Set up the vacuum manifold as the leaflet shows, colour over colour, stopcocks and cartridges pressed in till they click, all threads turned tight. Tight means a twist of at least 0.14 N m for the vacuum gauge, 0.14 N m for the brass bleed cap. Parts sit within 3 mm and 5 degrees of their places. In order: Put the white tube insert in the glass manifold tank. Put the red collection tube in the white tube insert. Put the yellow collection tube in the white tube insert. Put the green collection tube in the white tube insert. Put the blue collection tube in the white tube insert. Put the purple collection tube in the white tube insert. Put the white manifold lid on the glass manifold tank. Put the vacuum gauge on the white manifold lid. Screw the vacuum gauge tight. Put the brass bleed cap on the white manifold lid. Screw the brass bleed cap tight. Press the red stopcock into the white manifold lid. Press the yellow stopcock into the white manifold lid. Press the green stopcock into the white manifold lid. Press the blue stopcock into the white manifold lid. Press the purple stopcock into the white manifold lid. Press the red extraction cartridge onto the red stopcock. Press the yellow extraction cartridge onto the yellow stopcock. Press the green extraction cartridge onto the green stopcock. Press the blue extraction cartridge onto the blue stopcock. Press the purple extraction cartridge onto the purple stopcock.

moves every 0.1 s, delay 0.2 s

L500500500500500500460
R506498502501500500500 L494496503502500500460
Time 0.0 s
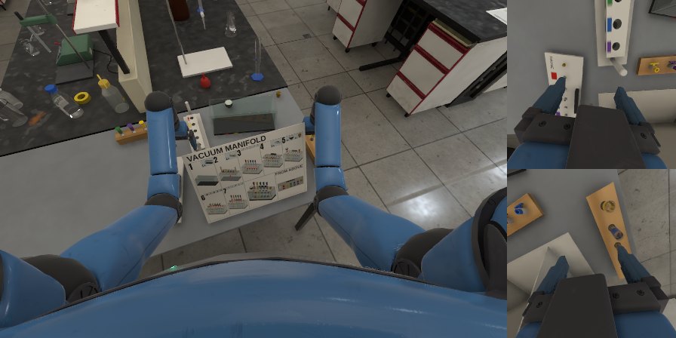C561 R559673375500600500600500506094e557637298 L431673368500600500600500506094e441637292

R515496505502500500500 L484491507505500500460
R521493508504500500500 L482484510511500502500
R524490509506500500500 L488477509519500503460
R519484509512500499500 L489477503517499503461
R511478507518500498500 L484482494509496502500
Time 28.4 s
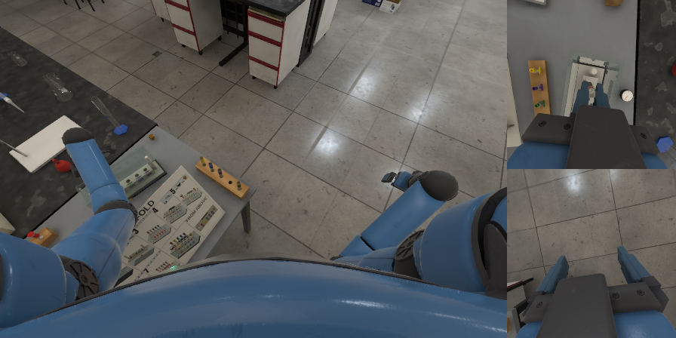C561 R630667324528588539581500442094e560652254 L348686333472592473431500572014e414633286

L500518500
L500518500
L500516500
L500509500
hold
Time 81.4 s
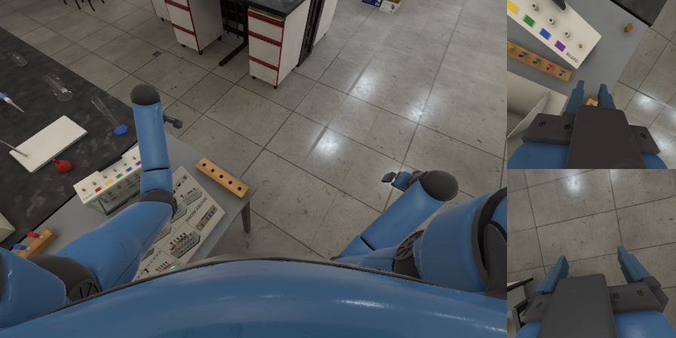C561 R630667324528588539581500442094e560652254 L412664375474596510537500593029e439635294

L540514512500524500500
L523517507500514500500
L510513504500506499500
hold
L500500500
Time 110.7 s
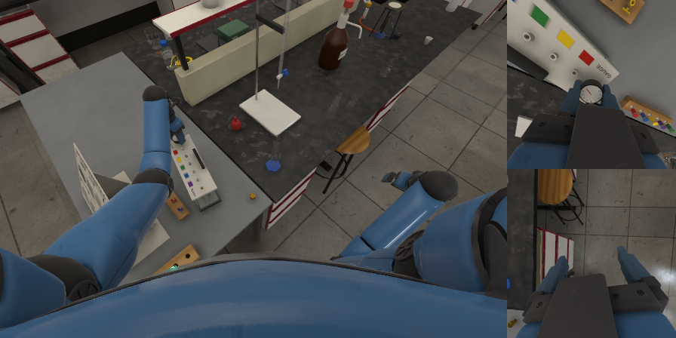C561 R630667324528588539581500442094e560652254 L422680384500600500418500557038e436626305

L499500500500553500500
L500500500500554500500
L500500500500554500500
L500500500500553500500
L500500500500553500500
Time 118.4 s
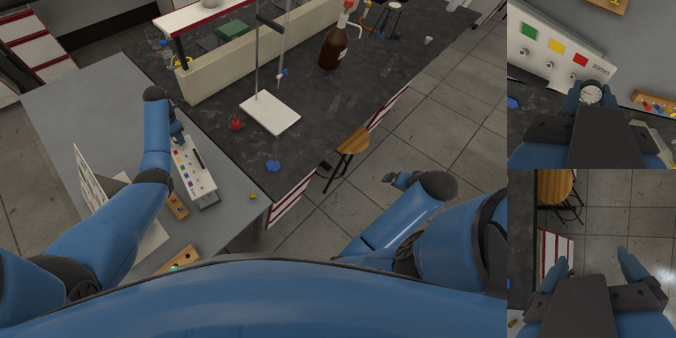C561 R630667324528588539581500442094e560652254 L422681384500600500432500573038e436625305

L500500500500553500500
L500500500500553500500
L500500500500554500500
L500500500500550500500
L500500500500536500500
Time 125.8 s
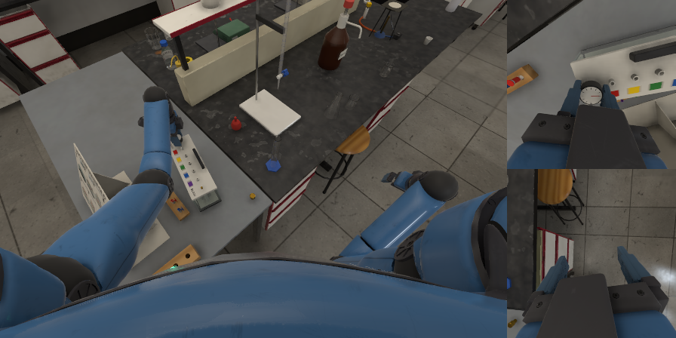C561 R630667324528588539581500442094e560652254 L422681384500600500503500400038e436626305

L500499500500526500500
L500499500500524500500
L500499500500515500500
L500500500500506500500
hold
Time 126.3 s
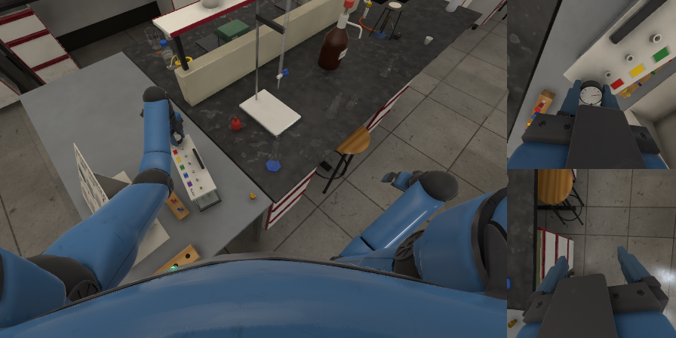C561 R630667324528588539581500442094e560652254 L422681384500600500457500410039e436626305

hold
R500500500500500500460 L500500500500501500512
R500500500500500500460
R500500500500500500460
R500500500500500500460
R500499500500500500467
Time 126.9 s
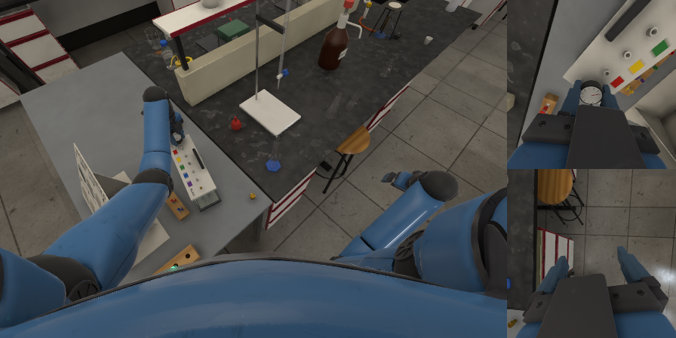C561 R630667324528588539581500442087e560652254 L422681384500600500453500412038e436626305

hold
hold
hold
R497500500500499500500 L500496500
R485501501499494500500 L500486500
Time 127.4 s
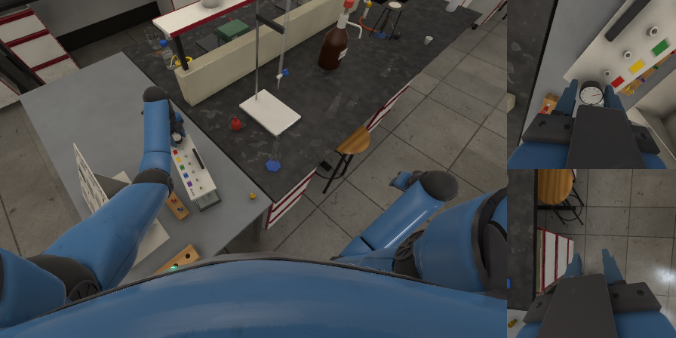C561 R630667324528588539581500442040e560652254 L422681384500600500452500412050e436626305

R471503501497489500500 L499477499
R461503501496486500500 L495475498502500499500
R457503501496484500500 L488478497505501498500
R456503502497483500500 L477488494509503495500
R455503501497483500500 L467498491513504492500
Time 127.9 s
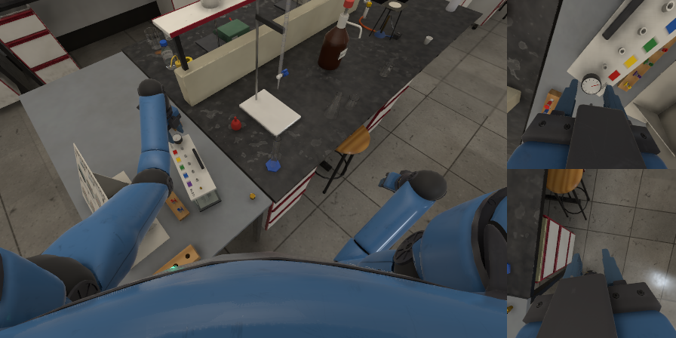C561 R618668325522589539589498454040e556652250 L421673384501600502452502412050e435626305

R455503501496483500500 L459508489516504490500
R455503501496483500500 L455515488517505489500
R455503498496483499500 L457521488517505490500
R456502495497484499500 L464523490514504491500
R458502493497485499500 L478521494509502494500
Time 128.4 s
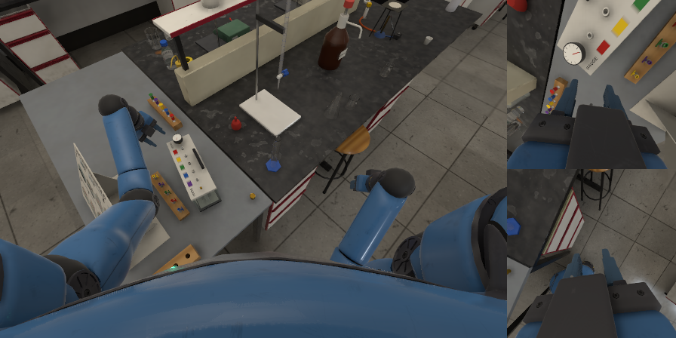C561 R594670326511592538599495486040e551652242 L403673379517595526448531420050e425633293

R458503490497485499500 L489516497505501497500
R458504489496485499500 L497509499
R459504489496485499500 L500502500
R459504489496485499500
R457504489496484499500
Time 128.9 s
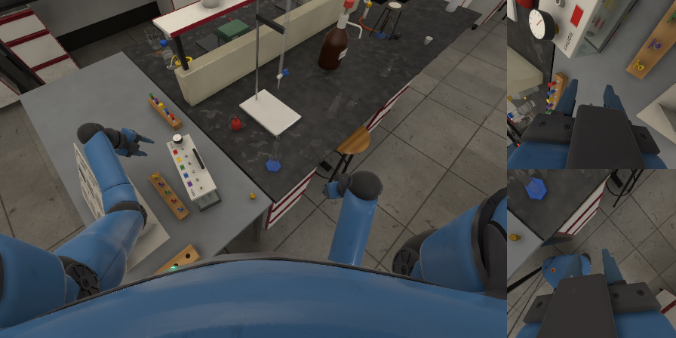C561 R569672321503594533598491516040e551650231 L391683376528588540449548429050e419635286

R457503489497484498500
R458503489497484498500
R458504489496484498500
R459505491496485498500
R465509497497486498500
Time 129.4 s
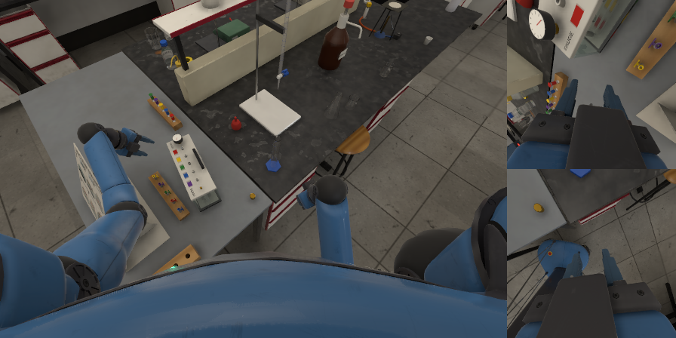C561 R546674315499596527589489545040e559649227 L391683376527588539449548429050e419635286

R469513504497486499500
R471519511495486499500
R471524516494485499500
R472526518494485499500
R473526519495485499500
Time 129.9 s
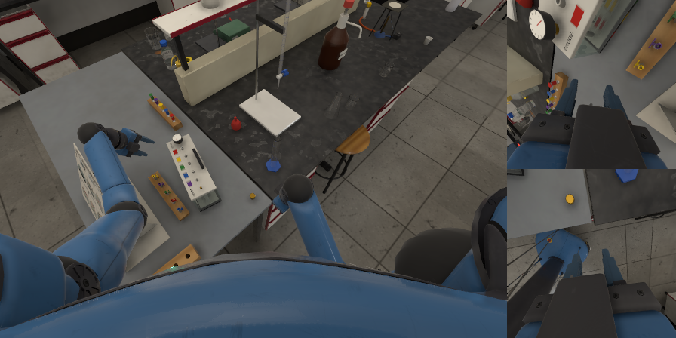C561 R527680315497598519572489569040e561651237 L391683376527588539449548429050e419635286

R474526519495485498500
R475526519495486498500
R475526519495486498500
R476526519496486498500
R479524518496488498500
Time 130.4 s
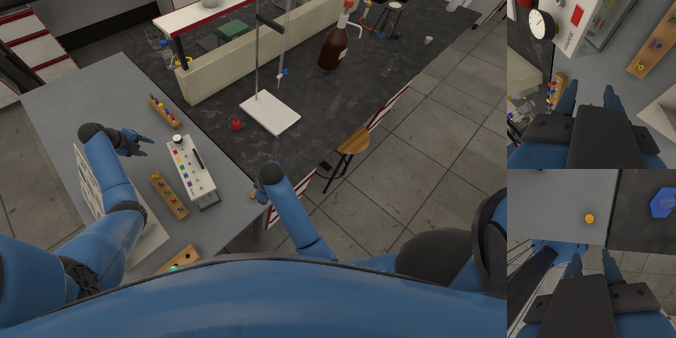C561 R512695325497600507549496587040e553652253 L391683376527588539449548429050e419635286

R483521515497490498500
R490517509499494499500
R497513503
R500509500500500500500
R500504500
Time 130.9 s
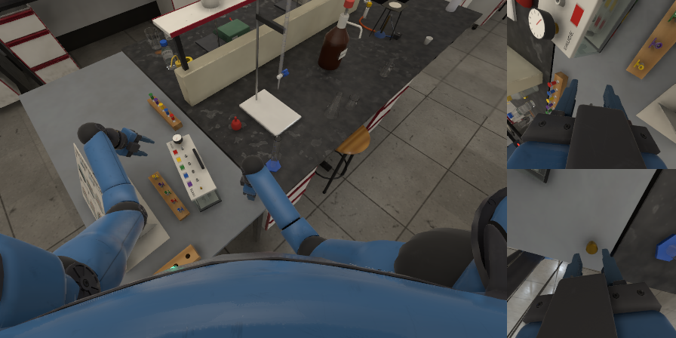C561 R501708334500600500530500595040e544649266 L391683376527588539449548428050e419635286

R500501500
hold
hold
R500507500
R499514500
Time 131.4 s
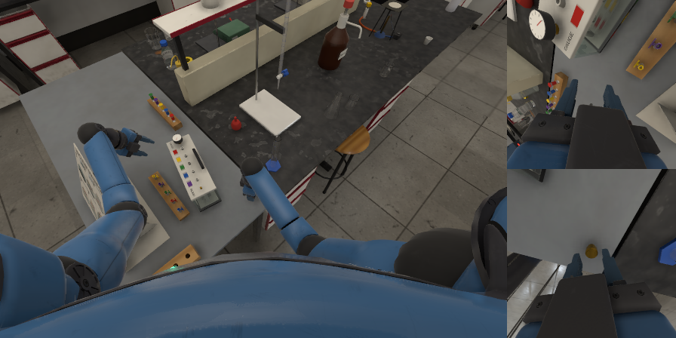C561 R501711334500600500530500595040e544649267 L391683376527588539449548429050e419635286

R499516500501500500500
R500514500
R501508500
hold
hold
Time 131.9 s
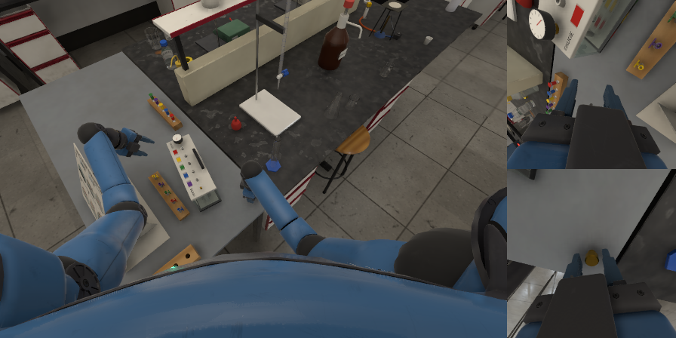C561 R501717334500600500530500595040e543649267 L391683376527588539449548429050e419635286

hold
R500500499500500500460
hold
hold
R500499500
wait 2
R500498500
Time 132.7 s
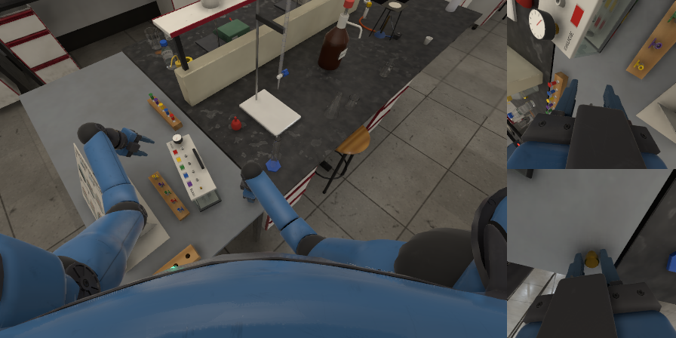C561 R501718334500600500530500595026e543649267 L391683376527588539449548429050e419635286

R499486500500499500500
R497473501500497500500
R488463506500489500500
R477456511499479500500
R468455515499471500500
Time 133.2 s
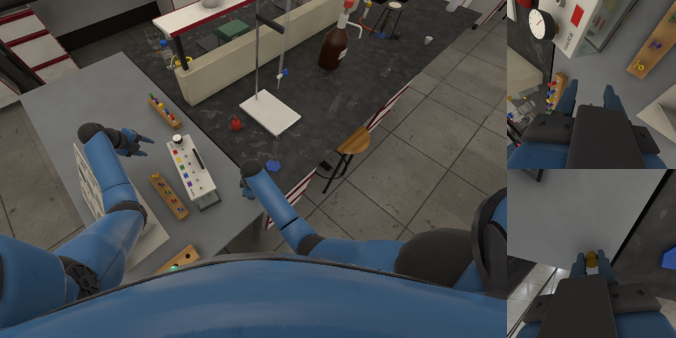C561 R500712335500600501528499596024e543649267 L391683376527588539449548429050e419635286

R462458515500466500500
R460462511500464500500
R461464505499464500500
R462467498499464500500
R462469492500463501500
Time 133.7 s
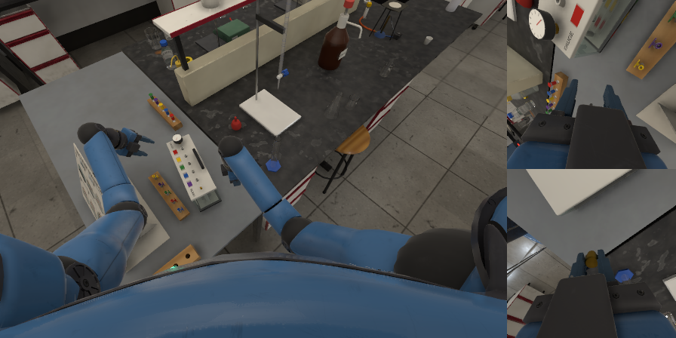C561 R483689341500600500473500596024e531643279 L391683376527588539449548428050e419635286

R463473486500463501500
R464477481500464500500
R467486478500466500500
R471495479500471500500
R482507486499481500500
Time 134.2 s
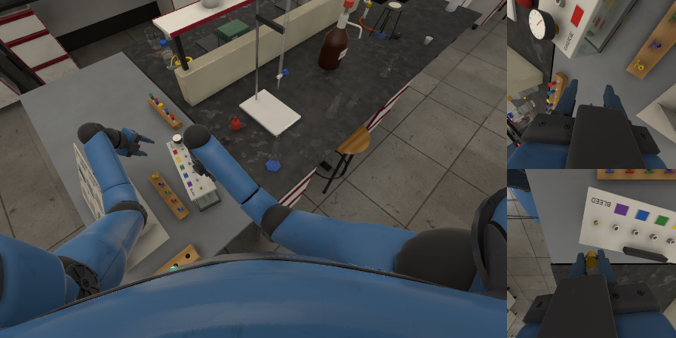C561 R462673336500600500416500555024e518636284 L391683376527588539449548429050e419635286

R492514493500491500500
R498513498500497501500
R500508500
R501505500
R500503500
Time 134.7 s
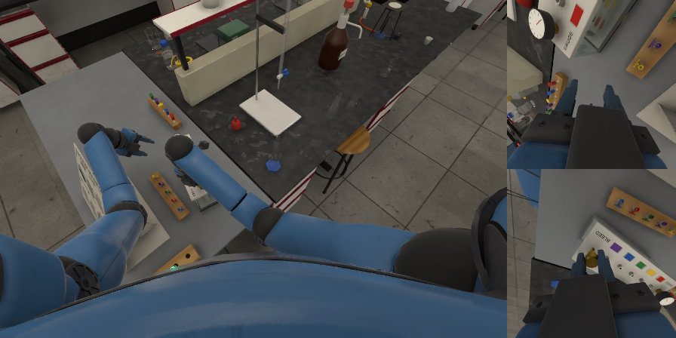C561 R453676330500600500403501526024e514635282 L391683376527588539449548429050e419635286

R500501500 L500500499
hold
hold
hold
R499500500
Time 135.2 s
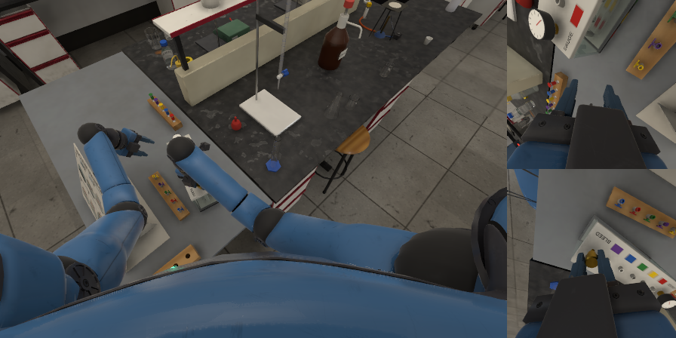C561 R453678330500600500403500526024e514635281 L391683376527588539449548429050e419635286

R498501500501500500500
R498503499
R499505499
R500505500
R501505500
hold
